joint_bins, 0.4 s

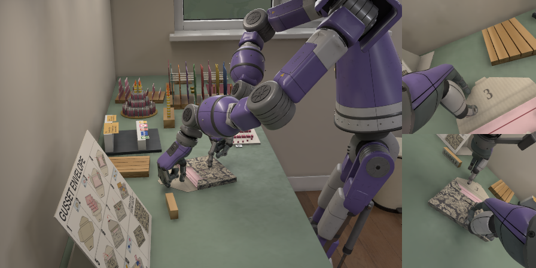R joints 83 16 -124 95 28 -43 80, 371 31 32, -12 -8 -99, 79 59 -14, 0, tips 33 78 94, 28 109 122, 5 40 64, -10 38 59. L joints 51 35 -66 77 27 -63 87, 496 205 19, -11 -20 -97, -80 -57 21, 17, tips 15 -24 124, 15 -69 125, 6 -44 74, -10 -40 66. Torso joints 520. Base. Camera 104 1533 730, 21 -90 -37, -97 -22 -1

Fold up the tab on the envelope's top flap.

128 128 128 129 127 128 128 0 128 128 128 128 128 128 128 128 128 128 128 128 128 135 130 147 128 115 132 45 128 128 128 128 128 128 128 128 128 128 128 128 128 128 128 128
